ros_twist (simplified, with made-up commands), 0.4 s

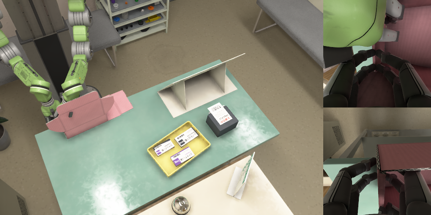R 427 -104 875, 18 4 -98, -3 100 3, 5, tips 18 -6 143, 18 14 142, -18 15 144, -18 -5 143. L 488 -83 938, 3 -40 -92, 0 92 -40, 0, tips 18 3 146, 18 -10 147, -18 -9 147, -18 4 146. Base. Camera 1343 -23 2266, -46 26 -85, 46 89 3

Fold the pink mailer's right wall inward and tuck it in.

right_twist: {linear: {x: -0.001, y: 0.000, z: 0.000}, angular: {x: 0.00, y: 0.00, z: 0.00}}
right_gripper: {position: 0.001}
right_thumb: {thumb_x: 0.000, thumb_y: 0.000, thumb_z: 0.002}
right_index: {index_x: 0.000, index_y: 0.027, index_z: 0.018}
right_middle: {middle_x: 0.000, middle_y: 0.002, middle_z: 0.001}
right_ring: {ring_x: 0.000, ring_y: -0.007, ring_z: 0.006}
left_twist: {linear: {x: 0.000, y: 0.000, z: 0.000}, angular: {x: 0.00, y: 0.00, z: 0.00}}
left_gripper: {position: 0.000}
left_thumb: {thumb_x: 0.000, thumb_y: 0.000, thumb_z: 0.000}
left_index: {index_x: 0.000, index_y: 0.000, index_z: 0.000}
left_middle: {middle_x: 0.000, middle_y: 0.000, middle_z: 0.000}
left_ring: {ring_x: 0.000, ring_y: 0.000, ring_z: 0.000}
cmd_vel: {linear: {x: 0.000, y: 0.000}, angular: {z: 0.000}}
